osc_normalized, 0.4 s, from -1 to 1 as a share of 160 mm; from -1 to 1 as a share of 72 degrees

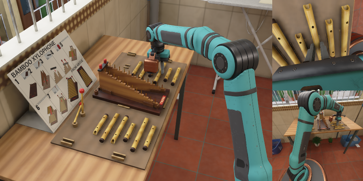R 471 -684 807, -14 3 -99, -97 20 14, 17. Camera 432 609 1646, 10 -79 -60, -99 -13 0

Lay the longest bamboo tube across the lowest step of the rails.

[-0.010, 0.160, 0.380, 0.000, 0.000, 0.000, 1.00]
